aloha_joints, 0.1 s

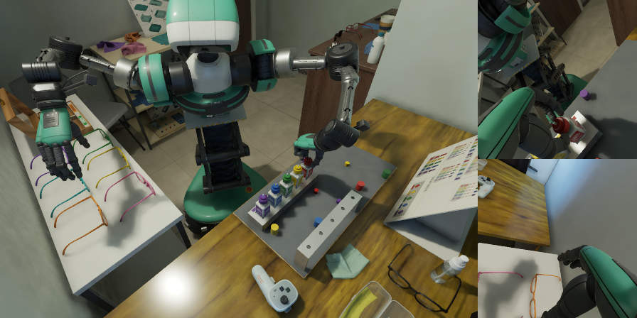R joints 56 119 -20 119 110 -63 18, 443 -398 277, 0 0 -100, 100 0 0, 96, tips 15 -12 123, 21 106 124, 4 106 125, -13 107 122, -28 104 102. L joints 128 48 -117 86 132 -107 -132, 476 256 123, 0 0 -100, 98 22 0, 30, tips 16 -25 124, 24 -70 125, 5 -70 125, -10 -42 59, -22 -42 53. Torso joints 135. Base. Camera 987 -66 706, -70 12 -70, 22 97 -5
[2.238, 0.835, -2.038, 1.499, 2.312, -1.868, -2.303, 0.31, 0.016, -0.025, 0.124, 0.024, -0.070, 0.125, 0.005, -0.070, 0.125, -0.010, -0.042, 0.059, -0.022, -0.042, 0.053, 0.974, 2.085, -0.348, 2.084, 1.923, -1.096, 0.321, 1.00, 0.015, -0.012, 0.123, 0.021, 0.106, 0.124, 0.004, 0.106, 0.125, -0.013, 0.107, 0.122, -0.028, 0.104, 0.102, 0.135, 0.000, 0.000, 0.000]

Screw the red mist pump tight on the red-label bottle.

[2.238, 0.852, -2.036, 1.499, 2.328, -1.850, -2.251, 0.32, 0.015, -0.024, 0.124, 0.024, -0.069, 0.125, 0.006, -0.070, 0.125, -0.010, -0.040, 0.063, -0.021, -0.039, 0.058, 0.974, 2.086, -0.348, 2.084, 1.923, -1.096, 0.321, 1.00, 0.015, -0.012, 0.123, 0.021, 0.106, 0.124, 0.004, 0.106, 0.125, -0.013, 0.107, 0.122, -0.028, 0.104, 0.102, 0.135, 0.000, 0.000, 0.000]
